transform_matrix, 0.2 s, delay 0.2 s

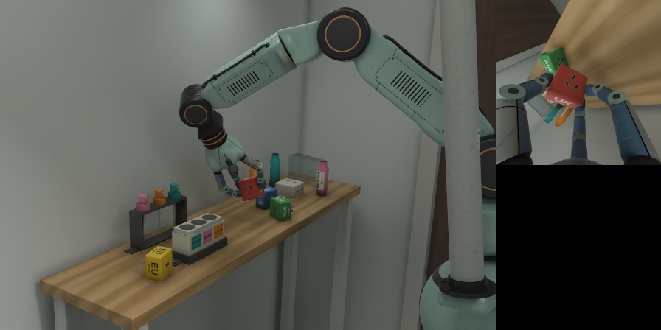R 479 173 83, -2 -55 -84, 84 45 -32, 39, tips 0 -50 147, 12 11 147, -12 10 148. Camera -473 1055 480, 70 -66 -25, -68 -73 3
matrix: -0.548 0.836 -0.023 0.479 0.706 0.448 -0.548 0.173 -0.448 -0.317 -0.836 0.083; gripper: 0.039; thumb: 0.000 -0.050 0.147; index: 0.012 0.011 0.147; middle: -0.012 0.010 0.148

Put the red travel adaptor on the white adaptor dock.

matrix: -0.769 0.638 -0.026 0.477 0.528 0.612 -0.589 0.155 -0.360 -0.467 -0.808 0.089; gripper: 0.024; thumb: 0.000 -0.030 0.144; index: 0.012 0.005 0.146; middle: -0.009 -0.004 0.144
